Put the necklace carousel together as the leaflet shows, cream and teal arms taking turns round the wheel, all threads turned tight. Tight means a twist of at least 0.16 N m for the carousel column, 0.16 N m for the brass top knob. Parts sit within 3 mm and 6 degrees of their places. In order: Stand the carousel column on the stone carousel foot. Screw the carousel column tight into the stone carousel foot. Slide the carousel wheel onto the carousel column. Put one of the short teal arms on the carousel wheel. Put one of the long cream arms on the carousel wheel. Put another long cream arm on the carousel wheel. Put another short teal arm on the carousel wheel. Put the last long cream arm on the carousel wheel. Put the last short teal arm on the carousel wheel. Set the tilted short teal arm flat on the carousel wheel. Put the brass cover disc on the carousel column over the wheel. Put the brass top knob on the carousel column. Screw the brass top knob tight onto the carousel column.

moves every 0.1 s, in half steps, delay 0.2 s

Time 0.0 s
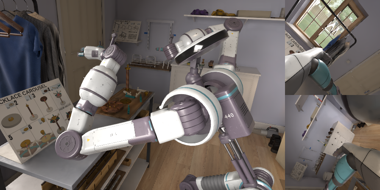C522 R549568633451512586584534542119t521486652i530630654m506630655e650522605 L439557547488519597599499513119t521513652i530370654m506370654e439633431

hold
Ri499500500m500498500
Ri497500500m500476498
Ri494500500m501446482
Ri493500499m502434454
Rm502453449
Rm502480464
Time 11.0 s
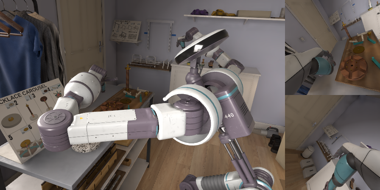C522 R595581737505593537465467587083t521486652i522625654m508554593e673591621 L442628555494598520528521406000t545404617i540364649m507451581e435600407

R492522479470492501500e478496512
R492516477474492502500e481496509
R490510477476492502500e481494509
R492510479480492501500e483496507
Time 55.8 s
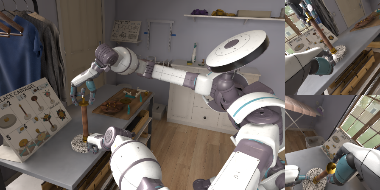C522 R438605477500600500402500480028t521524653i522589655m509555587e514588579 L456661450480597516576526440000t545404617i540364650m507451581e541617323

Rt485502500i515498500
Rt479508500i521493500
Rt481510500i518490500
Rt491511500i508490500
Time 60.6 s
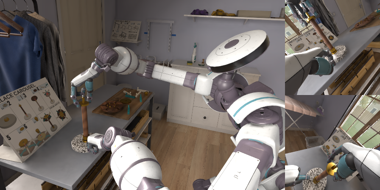C522 R438605477500600500402500480012t499535653i544579655m509555587e514588579 L456661450480597516576526440000t545404617i540364650m507451581e541617323

Rt514508499i491493497 Li499510503
Rt516508499i490493497
Rt517509498i490493497
Rt516511498i490491497
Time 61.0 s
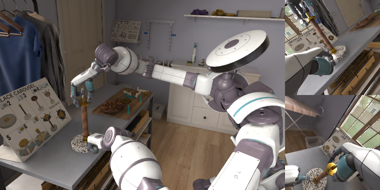C522 R438605477500600500402500480019t504530653i538582655m509555587e514588579 L456661450480597516576526440000t545404617i540364650m507451581e541617323

Rt514513497i491490497 Li500510503
Rt512514497i494489497
Rt505500499i495502500
Rt502497499i498505500
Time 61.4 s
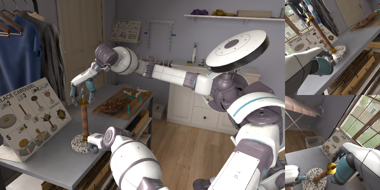C522 R438605477499600500402500480026t518525654i525587655m509555587e514588580 L456661450480597516576526440000t545404617i540364649m507451581e541617323

Rt501496499i500505500
Rt496498500i505503500
Rt486501500i513499500
Rt479507500i519494500
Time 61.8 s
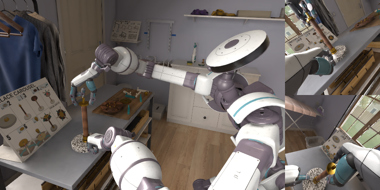C522 R438605477500600500402500480032t521522653i523592654m509555587e514588579 L456661450480597516576525440000t545404617i540364649m507451581e541617323

Rt480510500i519490500
Rt489511500i510490500
Rt501512500i501489499
Rt509514500i494487498
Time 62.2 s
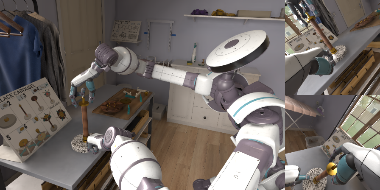C522 R438605477500600500402500480022t498528653i545585655m509555587e514588579 L456661450480597516576525440000t545404617i540364649m507451581e541617323

Rt510513500i493488497 Li500511504
Rt511508501i493491498
Rt512507500i493492497
Rt514507499i492493497
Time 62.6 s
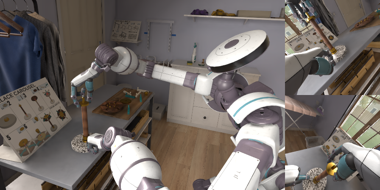C522 R438605477500600500402500480012t499535653i544579655m509555587e514588579 L456661450480597516576525440000t545404617i540364649m507451581e541617323

Rt515508499i491493497
Rt516508498i490493497
Rt516510498i489492497
Rt516511497i490490497
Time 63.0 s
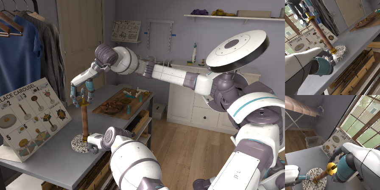C522 R438605477500600500402500480020t506529653i537584655m509555587e514588579 L456661450480597516576526440000t545404617i540364650m507451581e541617323

Rt514513497i493489497
Rt511514497i496488498
Rt503499500i497503500 Li499510504
Rt501496500i499506500
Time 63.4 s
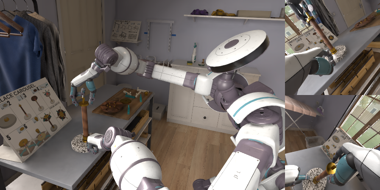C522 R438605477500600500402500480026t520525653i524587654m509555587e514588579 L456661450480597516576526440000t545404617i540364650m507451581e541617323

Rt497496500i502505500
Rt490499500i510502500
Rt481504500i518496500 Li500509503
Rt479509500i521491500
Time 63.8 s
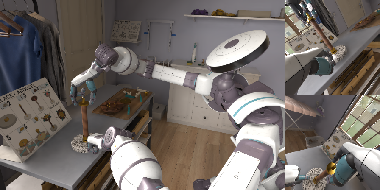C522 R438605477500600500402500480032t520521653i524593655m509555587e514588579 L456661450480597516576526440000t545404617i540364650m507451581e541617323

Rt485511500i514490500
Rt496512499i504489499
Rt506514500i495487498
Rt510514499i493487497 Li500509502
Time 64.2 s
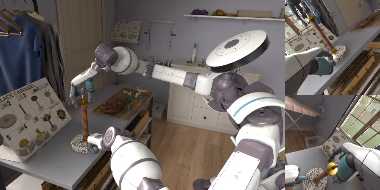C522 R438605477500600500402500480019t497530653i546583655m509555587e514588579 L456661450480597516576526440000t545404617i540364650m507451581e541617323

Rt512509500i494491498
Rt512508500i493492498 Li500510503
Rt513507500i492493498
Rt514508499i491493497
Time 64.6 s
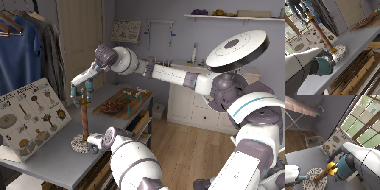C522 R438605477500600500402500480013t500534653i543579654m509555587e514588579 L456661450480597516576525440000t545404617i540363649m507451581e541617323

Rt515508499i490493497
Rt516510498i490492497
Rt516511497i490491497 Li499510504
Rt515513497i492489497
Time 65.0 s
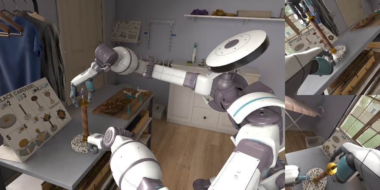C522 R438605477500600500402500480022t508528654i534585655m509555587e514588579 L456661450480597516576525440000t545404617i540363649m507451581e541617323

Rt512514497i495489497
Rt504500499i496502500
Rt501497499i498505500 Li500510503
Rt500496500i500505501
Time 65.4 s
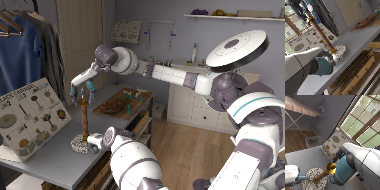C522 R438605477499600500402500480026t521525653i523588654m509555587e514588580 L456661450480597516576526440000t545404617i540364650m507451581e541617323

Rt494498500i507503500
Rt485502500i515498500
Rt478508500i520493500
Rt481510500i518490500
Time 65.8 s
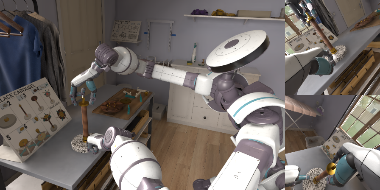C522 R438605477500600500402500480032t518521653i527593655m509555587e514588579 L456661450480597516576525440000t545404617i540364649m507451581e541617323

Rt491511500i508490499
Rt503513500i499488498 Li499511504
Rt510514500i493487498
Rt512509500i493490498
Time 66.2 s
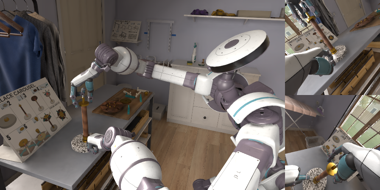C522 R438605477500600500402500480016t497532653i546581654m509555587e514588579 L456661450480597516576525440000t545404617i540364649m507451581e541617323

hold
Rt512508500i493492497
Rt513508499i492493497
Rt515508499i490493497
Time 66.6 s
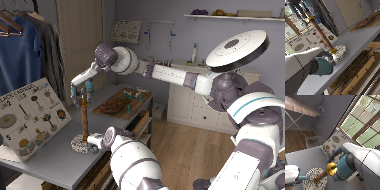C522 R438605477500600500402500480014t501533653i543579655m509555587e514588579 L456661450480597516576526440000t545404617i540364650m507451581e541617323

Rt516509498i489493497
Rt517510498i490491497
Rt515512497i491490497 Li500511503
Rt513513497i493489497
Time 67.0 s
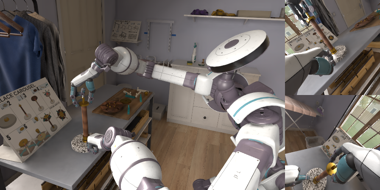C522 R438605477500600500402500480023t510527654i532586655m509555587e514588579 L456661450480597516576526440000t545404617i540364650m507451581e541617323

Rt506500499i495502500
Rt503498500i498504501
Rt501496500i500506501
Rt497497500i504504500 Li500511504
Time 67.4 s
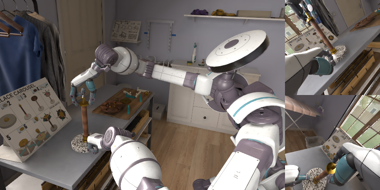C522 R438605477500600500402500480028t521524653i522589654m509555587e514588579 L456661450480597516576526440000t545404617i540364649m507451581e541617323

Rt488500500i512500500
Rt480506500i519494500
Rt479510500i519490500
Rt487511500i512490500
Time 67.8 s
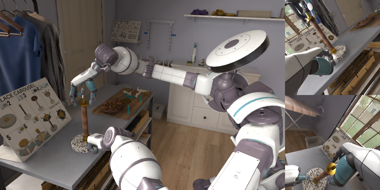C522 R438605477500600500402500480032t513522653i531592655m509555587e514588579 L456661450480597516576525440000t545404617i540364649m507451581e541617323

Rt499512500i502489499
Rt508514500i495487498 Li499511504
Rt510514500i493487497
Rt511509500i493491497
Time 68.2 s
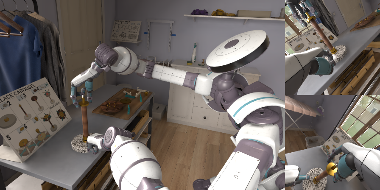C522 R438605477500600500402500480013t498534654i545579655m509555587e514588579 L456661450480597516576525440000t545404617i540364649m507451581e541617323

Rt512508500i493492497
Rt514507499i492493497
Rt515508499i491493497
Rt516508498i490493497
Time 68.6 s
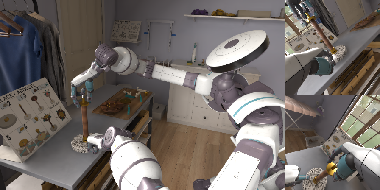C522 R438605477500600500402500480015t501533654i542580655m509555587e514588579 L456661450480597516576526440000t545404617i540364650m507451581e541617323

Rt516510498i489492497
Rt516511497i490490497
Rt514513497i492489497
Ri495489498
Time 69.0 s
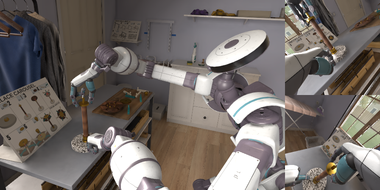C522 R438605477500600500402500480024t513526654i530586655m509555587e514588579 L456661450480597516576526440000t545404617i540364650m507451581e541617323

Rt503499499i497503500
Rt501496500i499506500
Rt499496500i501505500
Rt492498500i508502500
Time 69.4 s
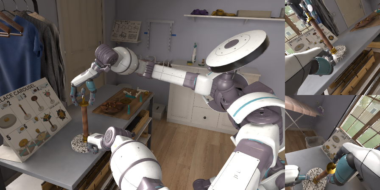C522 R438605477499600500402500480028t521524653i522589655m509555587e514588579 L456661450480597516576526440000t545404617i540364650m507451581e541617323

Rt483503500i517497500
Rt478509500i520492500
Rt483511500i516490500
Rt494512500i506490500
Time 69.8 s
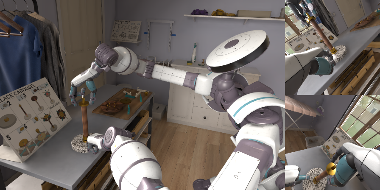C522 R438605477500600500402500480030t509523653i535591655m509555587e514588579 L456661450480597516576526440000t545404617i540364650m507451581e541617323

Rt504513500i497488498
Rt510514500i493486497
Rt512509501i494490498 Li500511503
Rt512508500i494491498
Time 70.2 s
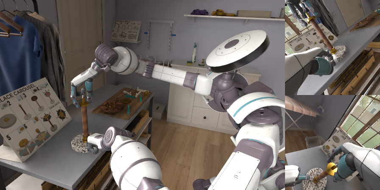C522 R438605477500600500402500480012t498534653i544579654m509555587e514588579 L456661450480597516576526440000t545404617i540364650m507451581e541617323

Rt512507499i492492497
Rt514508499i491493497
Rt515508499i490493497
Rt516509498i489493497
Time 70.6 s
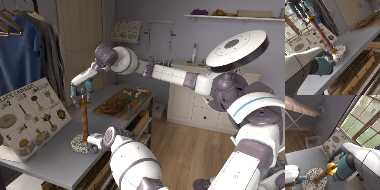C522 R438605477500600500402500480016t503531653i541581655m509555587e514588579 L456661450480597516576525440000t545404617i540364649m507451581e541617323

Rt516511497i490491497
Rt515512497i491490497
Rt512514497i494489497
Rt505500500i496502500
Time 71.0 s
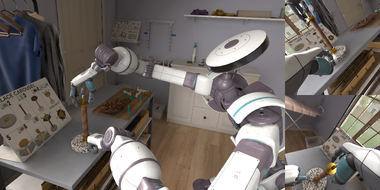C522 R438605477500600500402500480025t515526653i528587655m509555587e514588579 L456661450480597516576525440000t545404617i540364649m507451581e541617323

Rt502497500i499505501 Li500510504
Rt501496499i500505500
Rt496498500i505503500
R496504501t486501500i513499500 Li499511504
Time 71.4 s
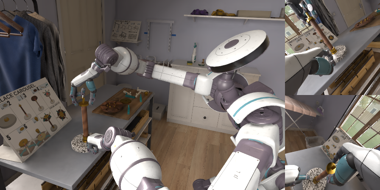C522 R438605477500600500402500480030t521523653i523591655m509555587e514588579 L456661450480597516576525440000t545404617i540364649m507451581e541617323

Rt479507500i520494500
Rt480510500i519490500
Rt489511500i510490500
Rt501512500i500489499
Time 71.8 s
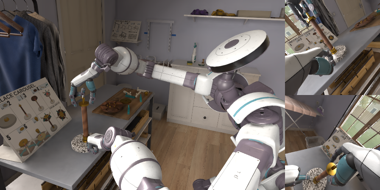C522 R438605477500600500402500480027t504525653i540589655m509555587e514588579 L456661450480597516576526440000t545404617i540364650m507451581e541617323

Rt508514500i493487498
Rt510513499i493488497
Rt511508500i493491497
Rt512507500i493492497
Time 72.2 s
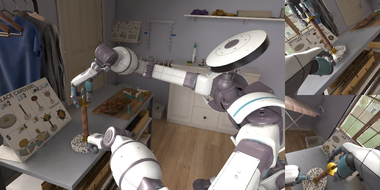C522 R438605477500600500402500480012t499535653i544579655m509555587e514588579 L456661450480597516576526440000t545404617i540364650m507451581e541617323

Rt514507500i492493497 Li500511503
Rt515508499i491493497
Rt516509498i490493497
Rt516510498i490492497
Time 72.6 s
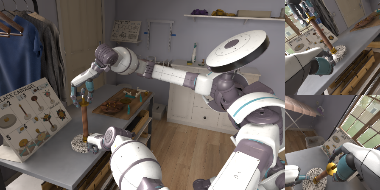C522 R438605477500600500402500480018t504531654i539582655m509555587e514588579 L456661450480597516576526440000t545404617i540364650m507451581e541617323

Rt515512497i490490497
Rt513513497i492489497
Rt511514497i496488498
Rt503499499i498503500
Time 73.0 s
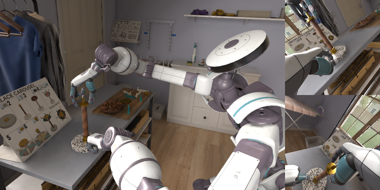C522 R438605477500600500402500480026t517525654i526587654m509555587e514588579 L456661450480597516576526440000t545404617i540364649m507451581e541617323

Rt501496499i500506500
Rt497496500i502505500
Rt490499500i510502500
Rt481504500i517496500
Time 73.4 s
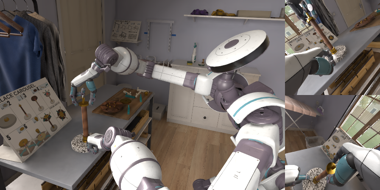C522 R438605477500600500402500480031t522522653i522591654m509555587e514588579 L456661450480597516576525440000t545404617i540364649m507451581e541617323

Rt478510500i520491500
Rt485511500i514490500
Rt496512500i504489499
Rt506514500i496488498 Li499511504
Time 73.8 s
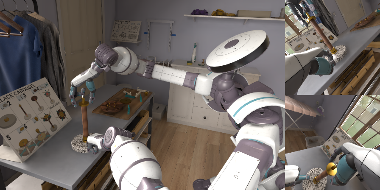C522 R438605477500600500402500480024t499527653i543587655m509555587e514588579 L456661450480597516576525440000t545404617i540364649m507451581e541617323

Rt510514500i493487498
Rt512509500i494491498
Rt512508500i493492498
Rt513507500i492492497
